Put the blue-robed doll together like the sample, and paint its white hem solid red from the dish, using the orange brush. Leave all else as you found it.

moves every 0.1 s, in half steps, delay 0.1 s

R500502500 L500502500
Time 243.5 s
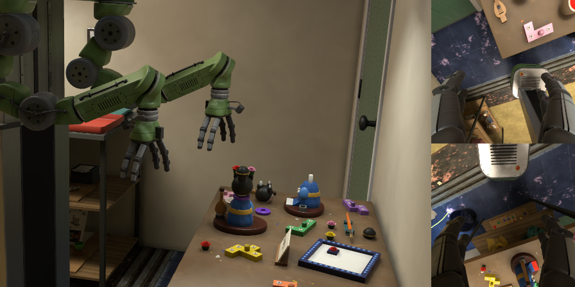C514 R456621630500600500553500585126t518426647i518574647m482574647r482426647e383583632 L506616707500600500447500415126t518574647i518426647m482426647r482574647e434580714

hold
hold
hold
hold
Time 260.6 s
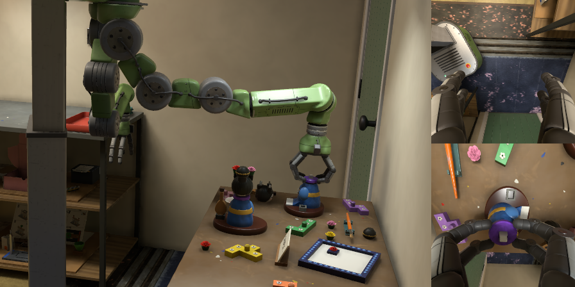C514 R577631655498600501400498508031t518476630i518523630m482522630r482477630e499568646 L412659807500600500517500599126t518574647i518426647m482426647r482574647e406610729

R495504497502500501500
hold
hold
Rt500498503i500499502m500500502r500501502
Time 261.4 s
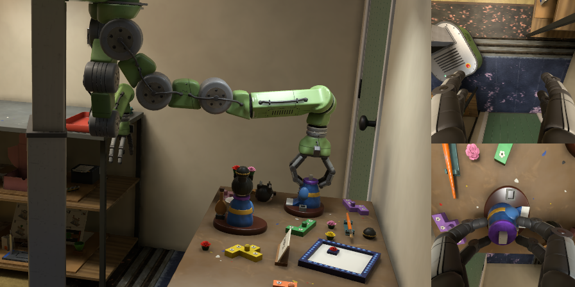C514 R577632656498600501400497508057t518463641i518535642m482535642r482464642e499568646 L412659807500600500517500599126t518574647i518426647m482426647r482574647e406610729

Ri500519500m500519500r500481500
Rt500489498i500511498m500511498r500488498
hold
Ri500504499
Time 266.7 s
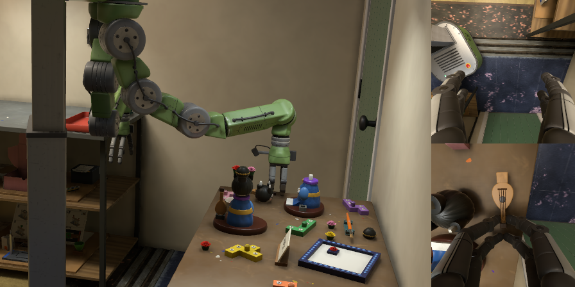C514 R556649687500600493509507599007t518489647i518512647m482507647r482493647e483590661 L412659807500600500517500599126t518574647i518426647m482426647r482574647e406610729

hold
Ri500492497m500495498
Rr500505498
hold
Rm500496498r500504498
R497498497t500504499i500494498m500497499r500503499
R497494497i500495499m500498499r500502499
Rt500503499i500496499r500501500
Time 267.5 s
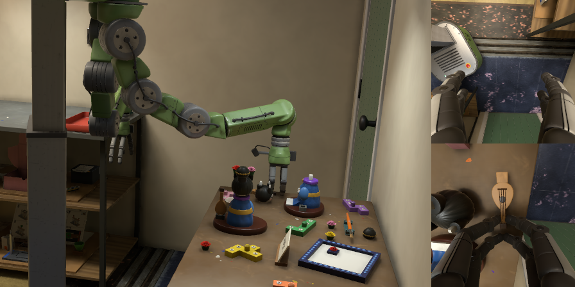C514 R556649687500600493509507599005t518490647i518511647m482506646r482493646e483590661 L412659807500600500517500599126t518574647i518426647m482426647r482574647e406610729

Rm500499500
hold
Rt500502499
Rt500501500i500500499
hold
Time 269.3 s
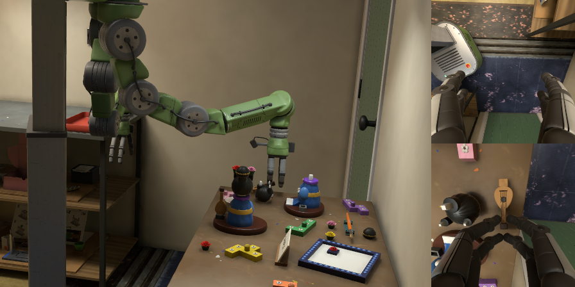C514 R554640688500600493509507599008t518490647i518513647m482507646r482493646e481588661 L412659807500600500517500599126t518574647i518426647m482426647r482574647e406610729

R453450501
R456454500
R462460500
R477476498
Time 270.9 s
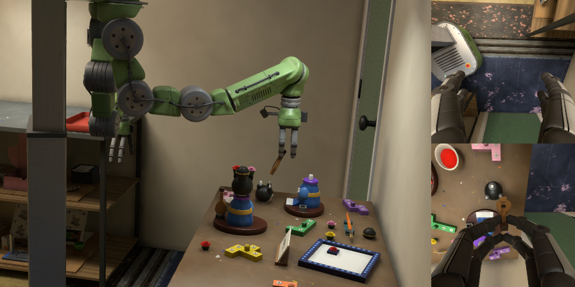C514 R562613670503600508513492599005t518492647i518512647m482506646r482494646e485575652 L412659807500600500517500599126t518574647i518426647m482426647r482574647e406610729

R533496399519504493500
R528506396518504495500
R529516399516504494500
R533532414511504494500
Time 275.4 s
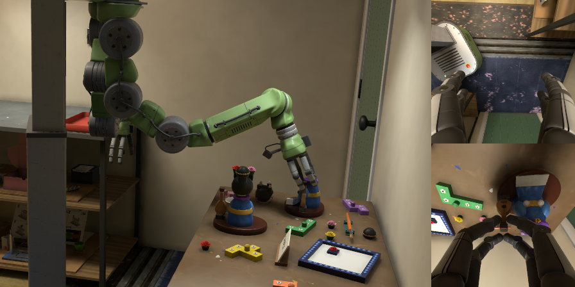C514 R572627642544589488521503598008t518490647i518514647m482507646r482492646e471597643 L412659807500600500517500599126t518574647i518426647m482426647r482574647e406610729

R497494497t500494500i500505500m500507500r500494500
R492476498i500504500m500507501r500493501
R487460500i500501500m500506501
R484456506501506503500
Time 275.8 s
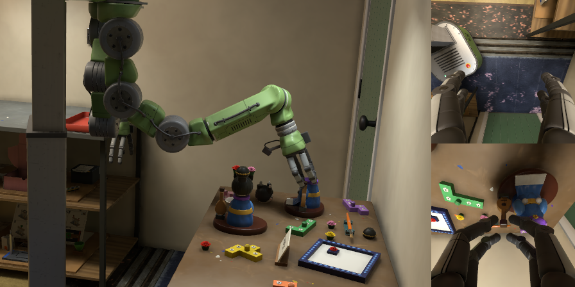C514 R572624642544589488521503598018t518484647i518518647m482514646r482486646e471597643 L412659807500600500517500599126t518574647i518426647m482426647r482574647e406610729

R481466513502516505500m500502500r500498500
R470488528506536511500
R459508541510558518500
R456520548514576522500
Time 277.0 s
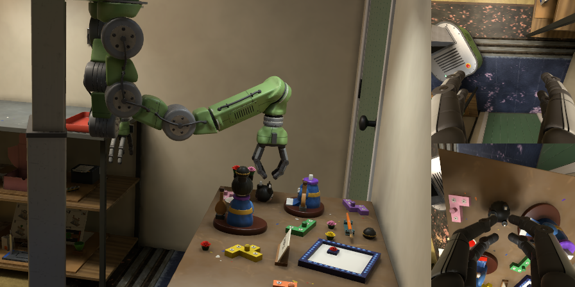C514 R546629668500600498600500500018t518484647i518517647m482516647r482484647e473590651 L412659807500600500516500599126t518574647i518426647m482426647r482574647e406610729

Re513502510
hold
hold
R497506497500506500500t500498500i500502500m500502500r500497500
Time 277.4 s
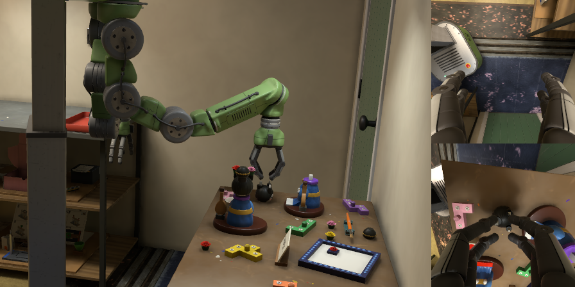C514 R545630670500600500600500496018t518484647i518517647m482516647r482484647e472592651 L412659807500600500516500599126t518574647i518426647m482426647r482574647e406611729

R497514497500512500500t500492500i500508500m500508500r500492500
R497516497500514500500t500487500i500513500m500513500r500487500
R497516497501516498500t500484500i500516500m500517500r500484500
R497516497503516499500t500483500i500517500m500518500r500482500
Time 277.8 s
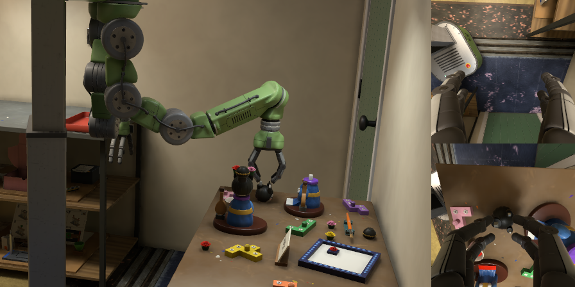C514 R545633670500600500599500488037t518473647i518526647m482526647r482474647e472593651 L412659807500600500516500599126t518574647i518426647m482426647r482574647e406611729

R497520497502514501500t500483500i500518500m500518500r500482500
R499534497500508500500t500487500i500514500m500513500r500486500
R499550497m500508500
R497548497
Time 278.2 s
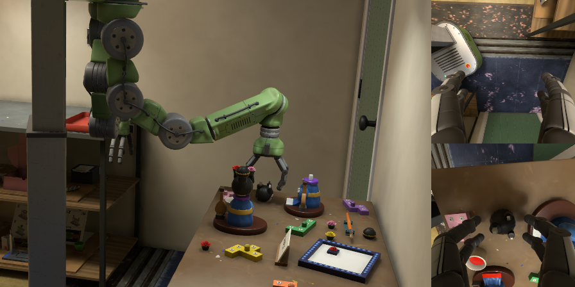C514 R545639670500600500598500479076t518454647i518546647m482545647r482454647e471596651 L412659807500600500516500599126t518574647i518426647m482426647r482574647e406611729

R497534497
R497518497
hold
hold
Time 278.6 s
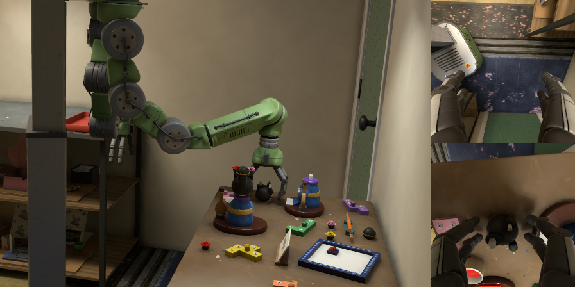C514 R545645670500600500598500480080t518452647i518548647m482547647r482452647e470600650 L412659807500600500516500599126t518574647i518426647m482426647r482574647e406611729

Rt500503500i500498500m500498500r500503500
Rt500505500i500496500m500496500r500505500
Ri500496500m500496500
Rt500503500i500496500m500496500r500505500
Rt500504500i500495500m500495500r500505500
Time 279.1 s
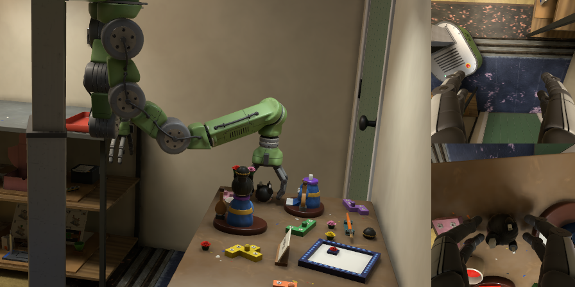C514 R545645670500600500598500480073t518456647i518545647m482544647r482456647e470600650 L412659807500600500516500599126t518574647i518426647m482426647r482574647e406611729

Rt500504500m500495500r500505500
Rt500504500i500495500m500495500r500505500
Rt500505500i500495500m500495500r500505500
Rt500505500i500495500m500495500r500505500
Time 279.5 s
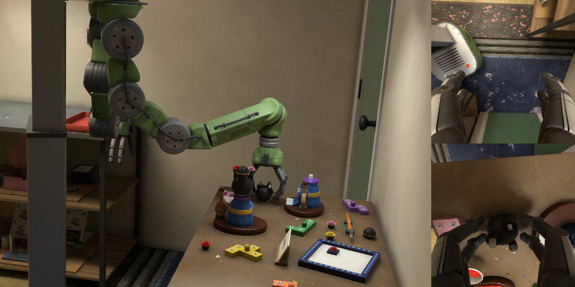C514 R545645670500600500598500480062t518461647i518539647m482538647r482463647e470600650 L412659807500600500516500599126t518574647i518426647m482426647r482574647e406611729

Rt500505500i500495500m500495500r500505500
Rt500506500i500495500m500495500r500505500
Rt500506500i500495500m500495500r500505500
Rt500506500i500494500m500494500r500505500
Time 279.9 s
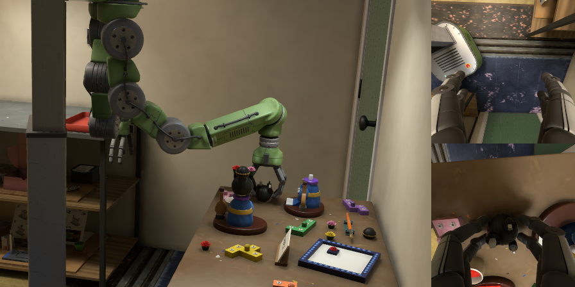C514 R545645670500600500598500480049t518469647i518533647m482533647r482468647e470600650 L412659807500600500516500599126t518574647i518426647m482426647r482574647e406611729

Rt500506500i500494500m500494500r500505500
Rt500501500i500498500m500499500r500501500
Rt500507498i500491498m500490498r500509498
Rt500514495i500482494m500481494r500518494
Rt500518493i500475491m500474491r500525491
R497496497t500517494i500476492r500524492
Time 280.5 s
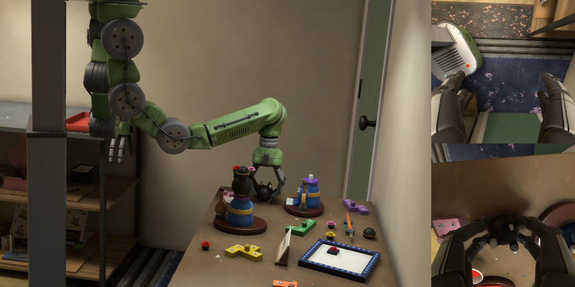C514 R545645670500600500598500480039t519473646i518529646m482529647r482472646e470600650 L412659807500600500517500599126t518574647i518426647m482426647r482574647e406611729

R500478496500492500500m500476492
R503460493500478500500
R514450489500450500500
R525450483500422500500
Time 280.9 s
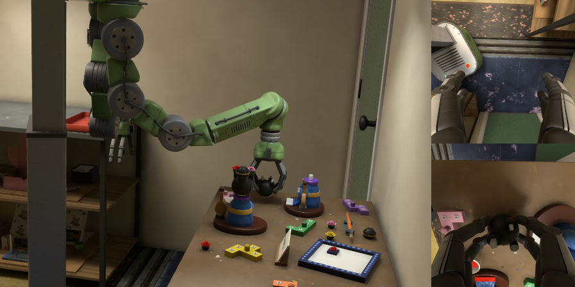C514 R546639669500600500600500492038t519474646i518528646m482528646r482473646e471598650 L412659807500600500517500599126t518574647i518426647m482426647r482574647e406611729

R533456482500408500500e544444509 Le500504520
R530462483500404500500
R527466484500404500500
R525468485500404500500
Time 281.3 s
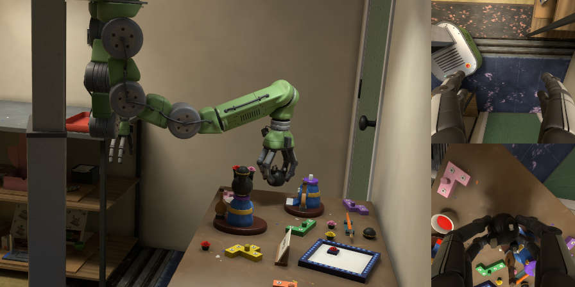C514 R553630666500600500582500557038t519474646i518528646m482528646r482473646e477588650 L412659807500600500517500599126t518574647i518426647m482426647r482574647e406611729

R525470485500404500500
R525470485500402500500
R525472483500404500500
R525472483501404498500
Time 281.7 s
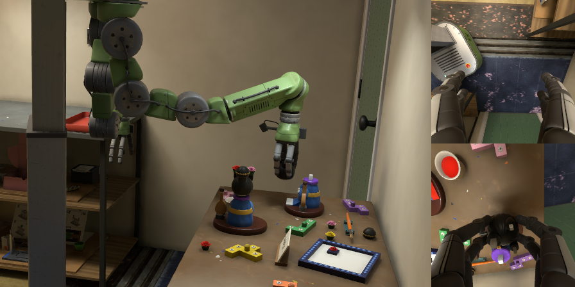C514 R559623663500600500524500597038t519474646i518528646m482528646r482473646e483580649 L412659807500600500516500599126t518574647i518426647m482426647r482574647e406611729

R525472483501404498500
R525472485500404500500
R528470482500404500500
R531470481498404499500
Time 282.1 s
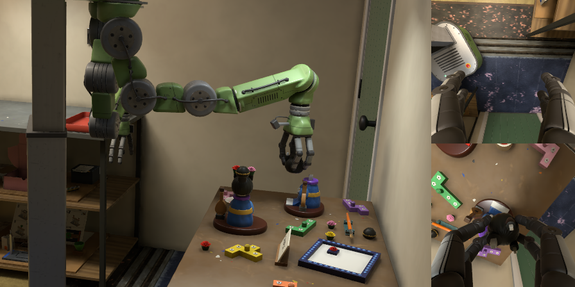C514 R565617661500600500454500589038t519474646i518528646m482528646r482473646e488571649 L412659807500600500516500599126t518574647i518426647m482426647r482574647e406611729

R536468479501406498500
R537472477501414498500
R532488479501438498500
R523504484500462500500
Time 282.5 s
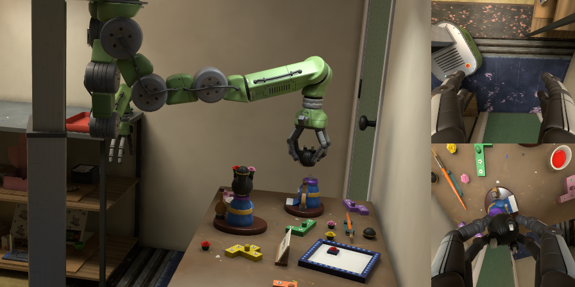C514 R574611657500600500409500542038t519474646i518528646m482528646r482473646e495560647 L412659807500600500516500599126t518574647i518426647m482426647r482574647e406611729

R509506491
R500502496499496497500
hold
hold
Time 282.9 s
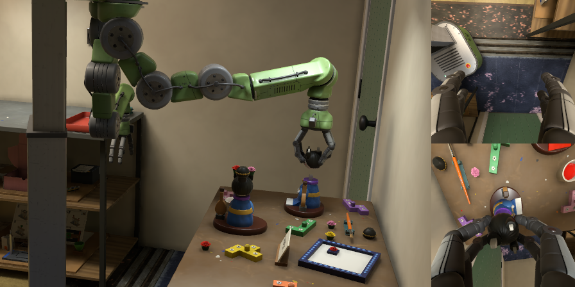C514 R577612655500600500405500531038t519474646i518528646m482528646r482473646e498558647 L412659807500600500516500599126t518574647i518426647m482426647r482574647e406611729

R495500497
hold
R497510497501500503500
R497526497500502504500
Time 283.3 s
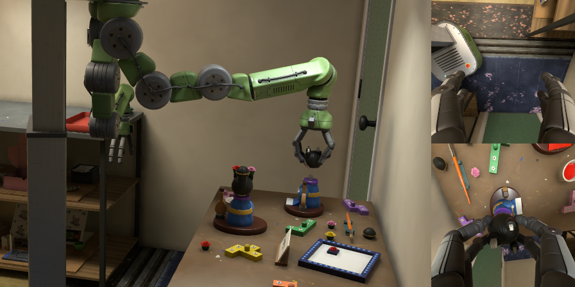C514 R577612655500600500405500531038t519474646i518528646m482528646r482473646e498558647 L412659807500600500516500599126t518574647i518426647m482426647r482574647e406611729

R497530497500502504500
R496522498
R495512496
R493510497
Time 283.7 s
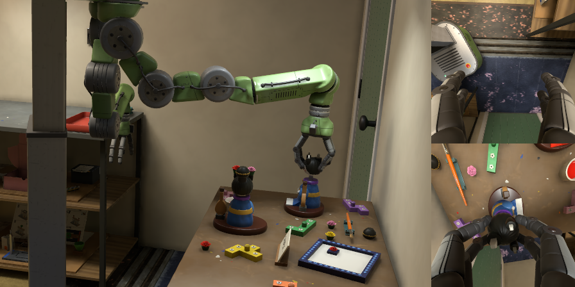C514 R577617656497600500405498532038t519474646i518528646m482528646r482473646e500559647 L412659807500600500517500599126t518574647i518426647m482426647r482574647e406611729

R495510497
R495512497
R495512497
R495514496
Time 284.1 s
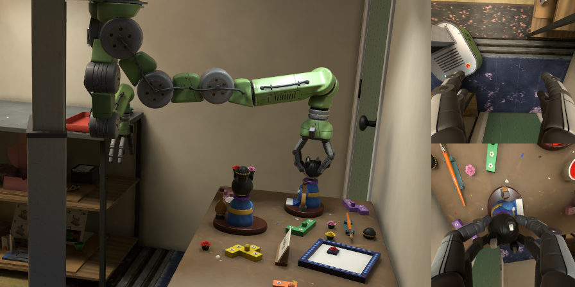C514 R577619656498600500405498532038t519474646i518528646m482528646r482473646e500561647 L412659807500600500516500599126t518574647i518426647m482426647r482574647e406611729

R495512496
hold
R495508497
hold
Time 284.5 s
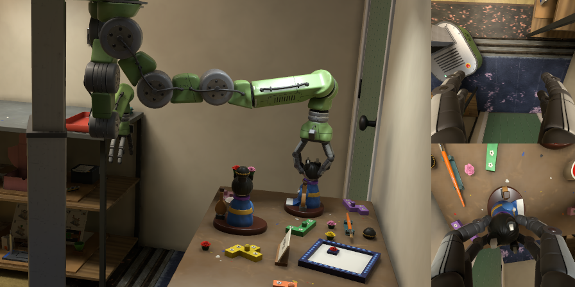C514 R577621655498600500405498532038t519474646i518528646m482528646r482473646e500562647 L412659807500600500516500599126t518574647i518426647m482426647r482574647e406611729

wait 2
Rt499508498i501488497m501487497r501512497
R493506497t500499500i500499500m500499500r500501500
R493504497i500501500m500501500r500499500
R495500496t500499500i500501500m500501500r500499500
R495482496t500499500i500502500m500502500r500498500
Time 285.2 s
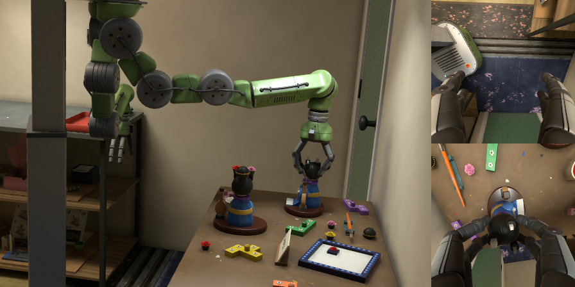C514 R577621656498600500405498532042t519472646i518530647m482530647r482471646e499562647 L412659807500600500517500599126t518574647i518426647m482426647r482574647e406611729

R495458497t500498500i500502500m500502500r500498500
R494434495501506498500t500491500i500508500m500508500r500492500e516472509
R493424492503514499500t500489500i500508500m500509500r500491500e516472508
R490436478503530499500m500506500
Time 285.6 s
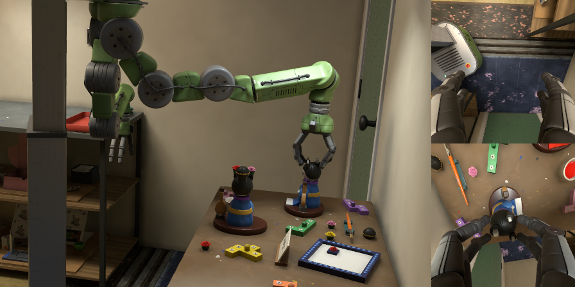C514 R577612655498600500406499534049t519469646i518533647m482533647r482468646e500559647 L412659807500600500517500599126t518574647i518426647m482426647r482574647e406611729

R487456461503546499500
R483482442505566498500
R480500429506582496500e489522475
R477514426505590494500t499500500
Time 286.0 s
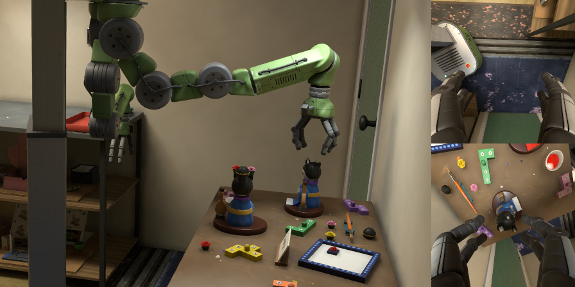C514 R575602648501600503422499563063t519461646i518539647m482539647r482461646e498558642 L412659807500600500517500599126t518574647i518426647m482426647r482574647e406611729

R477520430503592493500
R478530433501594494500
R480540438501592494500
R484554444499588493500
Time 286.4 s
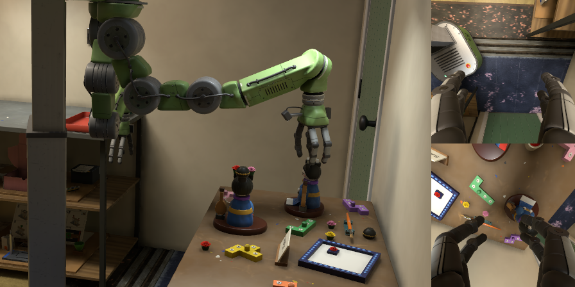C514 R571606633508600502480499598063t518461646i518539647m482539647r482461646e492568636 L412659807500600500516500599126t518574647i518426647m482426647r482574647e406611729

R486562454498578495500
R490558469497554497500
R493546486499528497500
R495528496499512497500
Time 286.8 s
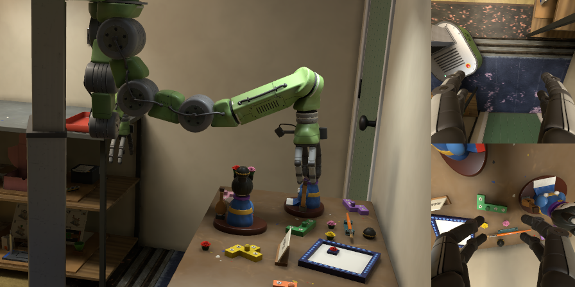C514 R569616624512599496532500595063t518461646i518539647m482539647r482461646e487580634 L412659807500600500517500599126t518574647i518426647m482426647r482574647e406611729

hold
R496500498500500500500
R497500497
R497500497
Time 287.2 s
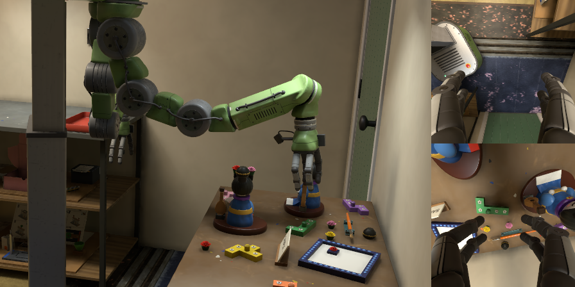C514 R569621623513599494540500592063t518461646i518539647m482539647r482461646e486582634 L412659807500600500517500599126t518574647i518426647m482426647r482574647e406611729

R497492497e511482509 L497490497
R497474497e511464509 L497474497e499466517
R497458497e511452509 L498460499e501452518
R496454498e511446509 L497454497e500450520
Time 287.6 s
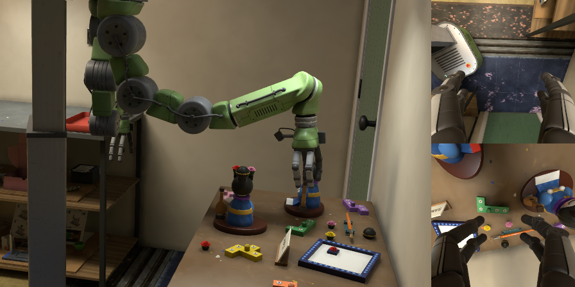C514 R569618623512599494540500592063t518461646i518539647m482539647r482461646e486579634 L412656807500600500516500599126t518574647i518426647m482426647r482574647e406608729

R496454498e511446509 L497452497e500452520
R496462498e511454509 L497460497e500460520
R499476497e513470510 L498474499e500478520
Re514488508 Le500496520
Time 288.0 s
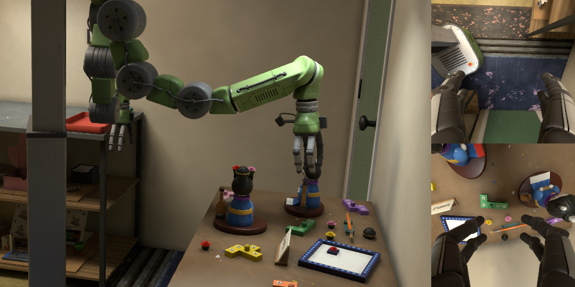C514 R569608623513599494540500592063t518461646i518539647m482539647r482461646e486569634 L412646807500600500517500599126t518574647i518426647m482426647r482574647e406597729

hold
hold
hold
hold
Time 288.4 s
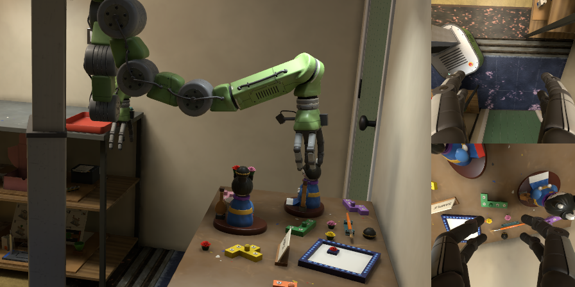C514 R569607623513599494540500592063t518461646i518539647m482539647r482461646e486568634 L412645807500600500517500599126t518574647i518426647m482426647r482574647e406596729

B501498502
B505490510
B511477522
B518463534
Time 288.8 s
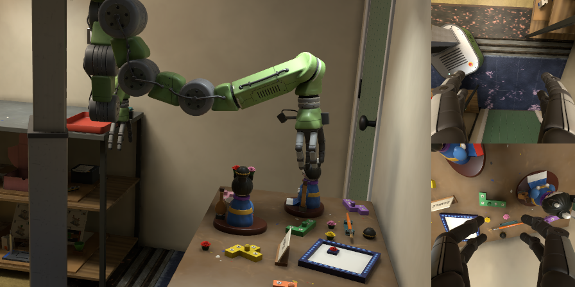C514 R571606625513599494538500592063t518461646i518539647m482539647r482461646e488568634 L411646806500600500514500599126t518574647i518426647m482426647r482574647e407596728

B525453542
B528448546
B527448549
B524453545
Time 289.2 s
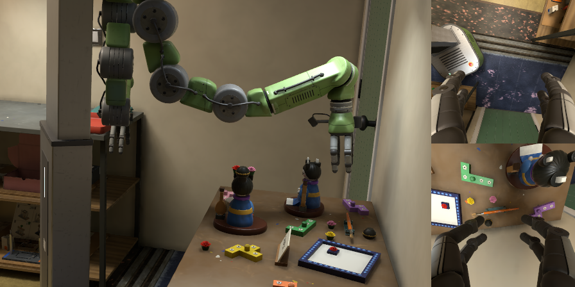C514 R596608629513599497526499597063t518461646i518539647m482539647r482461646e506569630 L413645788499600501502499600126t518574647i518426647m482426647r482574647e416596714

R483486512 B518462537
L493512519 B513472527
B507485516
R493498510
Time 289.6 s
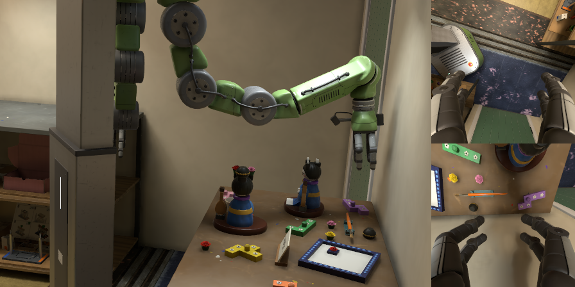C514 R611607637513599498516500599063t518461646i518539647m482539647r482461646e525568629 L413645775500600500491500600126t518574647i518426647m482426647r482574647e425597704

hold
R485492493
hold
hold
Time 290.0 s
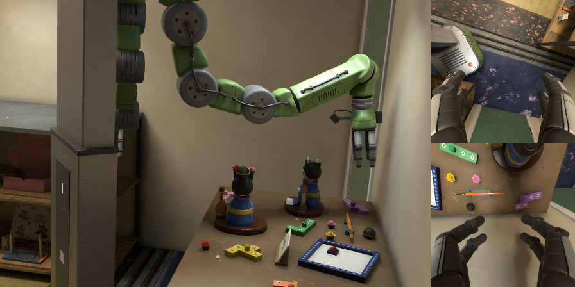C514 R610606639514599498516500599063t518461646i518539647m482539647r482461646e526568630 L412645777500600500491500600126t518574647i518426647m482426647r482574647e426597703

hold
hold
hold
hold
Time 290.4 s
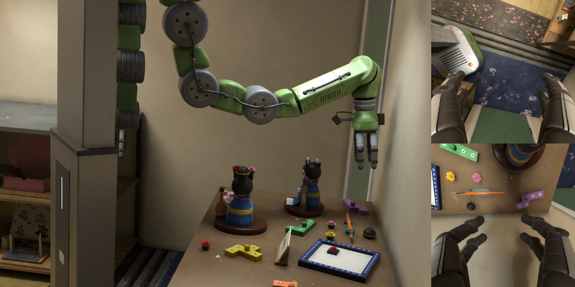C514 R611607638513599498516500599063t518461646i518539647m482539647r482461646e526568630 L413645776500600500491500600126t518574647i518426647m482426647r482574647e426597703

hold
R493512481t500505500i500494500m500494500r500505500
R495530463t500511500i500489500m500489500r500511500
R495548445t500504500i500495499m500494499r500506500
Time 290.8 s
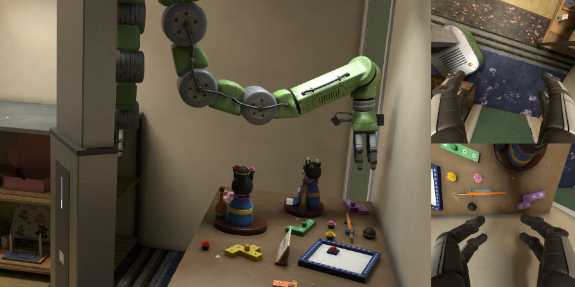C514 R610609636513599498516500599057t518463646i518536647m482536647r482463646e526569629 L412645776500600500491500600126t518574647i518426647m482426647r482574647e426597703

R493556433t500511498i500484497m500484497r500516497
R491562423t500503500i500497500m500497500r500503500
R490562421t500505499i500493499m500493499r500507499
R490560425t500512497i500483495m500483495r500517495
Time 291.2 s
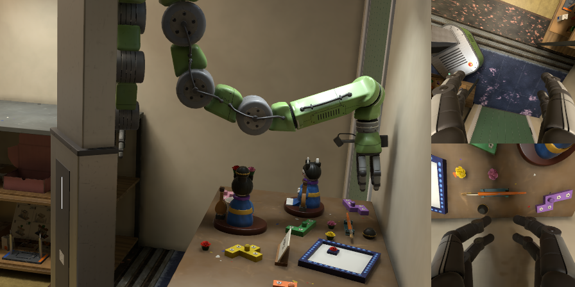C514 R610619623513599498516500599036t518473645i518525645m482525645r482475645e524574623 L413645776500600500491500600126t518574647i518426647m482426647r482574647e426597703

R492554435t500499501i500502501m500503501r500497501
R493542448
R494528466t500493502i500511503m500511503r500489503
R494514484
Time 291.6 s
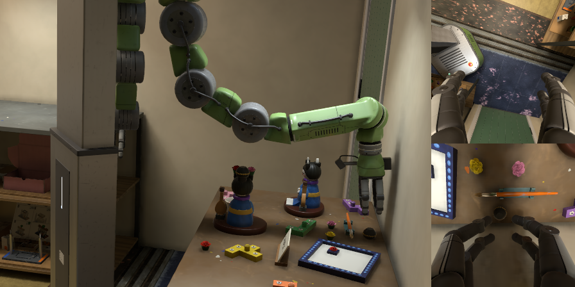C514 R610632607513599498516499599036t518473646i518525646m482525646r482475646e522578617 L412645776500600500491500600126t518574647i518426647m482426647r482574647e426597703

R494504495498500499500
hold
hold
hold
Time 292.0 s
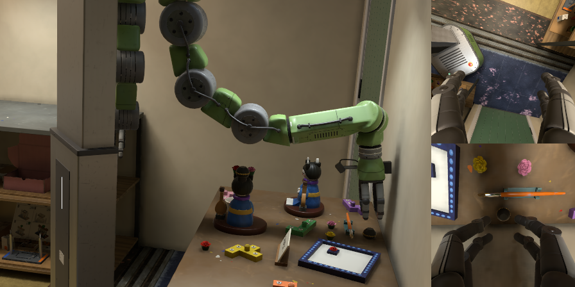C514 R610633606514599498516500599040t518472646i518527646m482527647r482473646e522579617 L412645776500600500491500600126t518574647i518426647m482426647r482574647e426597703

hold
R494498504
R493498506
hold
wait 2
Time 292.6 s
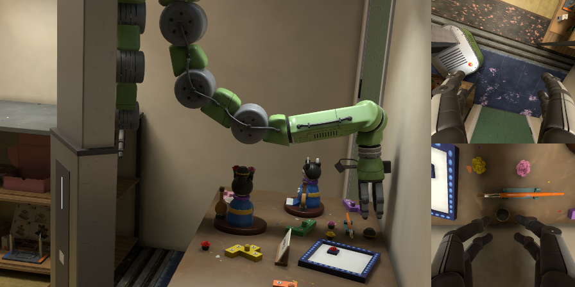C514 R609633607514599498516500599040t518472646i518527646m482527647r482472646e521579617 L412645776500600500491500600126t518574647i518426647m482426647r482574647e426597703

R496518498
R499540497
R498554499
R496554498
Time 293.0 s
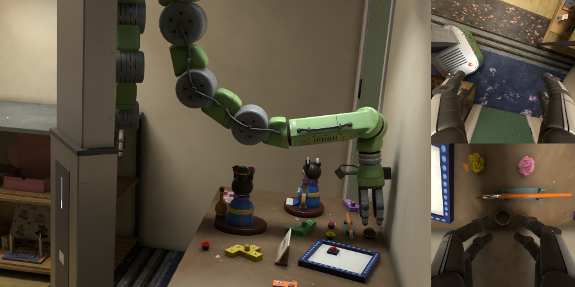C514 R610639606513599498516500599040t518472646i518527646m482527647r482472646e522580617 L412645776500600500491500600126t518574647i518426647m482426647r482574647e426597703

R494544499499500497500
R493532501
R495516502
hold
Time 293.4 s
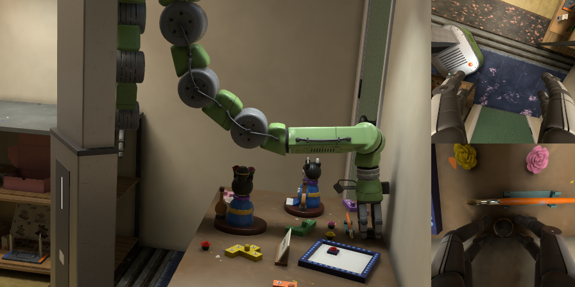C514 R610648606514599497516500599040t518472646i518527646m482527647r482472646e521582617 L412645776500600500491500600126t518574647i518426647m482426647r482574647e426597703

hold
Rt500502500i500498500m500497500r500502500
Rt500505500i500495500m500495500r500504500
Rm500495500r500504500
Rt500505500i500495500m500495500r500504500
